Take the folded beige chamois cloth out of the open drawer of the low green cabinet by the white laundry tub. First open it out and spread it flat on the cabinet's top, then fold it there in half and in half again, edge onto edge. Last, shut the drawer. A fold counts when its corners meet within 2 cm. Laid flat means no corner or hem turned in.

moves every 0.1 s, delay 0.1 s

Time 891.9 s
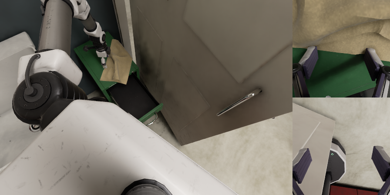C568 R624665301500600500580500441096e604540273 L431699396495600500500500400077e433571368

L509501504500488500490
L511501505500487500500
L512502505501486500510
L512503505501486500507
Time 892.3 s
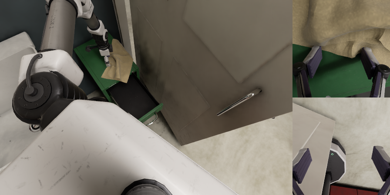C568 R624665301500600500580500441096e603539274 L435698399495600499516500401067e436571369

L512502506501486500500
L513501506500485501500
L514501506500485501500
L515501507500485500500
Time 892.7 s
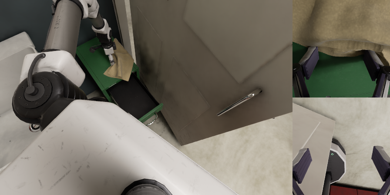C568 R624665301500600500580500441096e604539273 L440699401495600498535500406077e441572369

L516502508501486500500
L517502510501486500500
L518502510500485500500
L517502510500485500500
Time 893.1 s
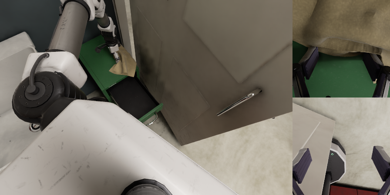C568 R624665301500600500580500441096e603539273 L446699405495600497553500415077e447574369

L518502510500486500500
L516502509500488500500
L515502507500489501500
L511502505500491501500
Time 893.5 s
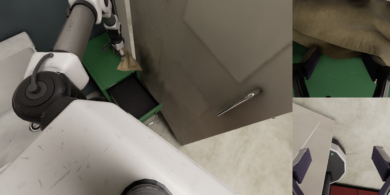C568 R623665301500600500580500441096e603539273 L452699409496600496567500426076e453577369

L508502504500494500500
L504502501500497500500
hold
hold
